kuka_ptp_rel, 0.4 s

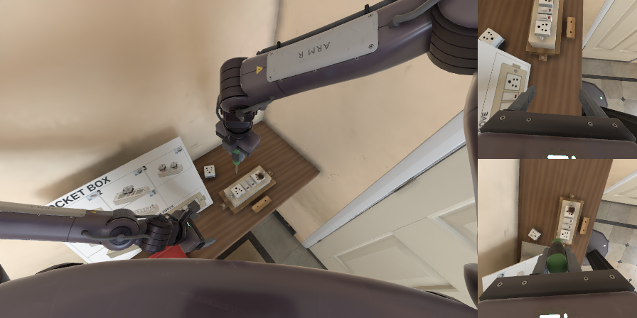R joints 117 -1 -127 94 -49 18 -141, 475 38 269, 10 3 -99, -55 -83 -9, 29. L joints 58 65 -122 126 -4 -34 -118, 297 134 91, 32 -37 -87, -75 -66 0, 88. Torso joints 927. Base. Head 4 57. Camera 125 8 775, 55 4 -84, 7 -100 0

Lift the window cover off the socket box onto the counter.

R: PTP_REL {A1 5.64, A2 7.71, A3 -2.57, A4 0.05, A5 3.46, A6 -4.75, A7 -6.77}
R: GRIP(0.0)
L: PTP_REL {A1 2.51, A2 -12.27, A3 7.60, A4 -8.92, A5 -12.14, A6 0.61, A7 13.08}
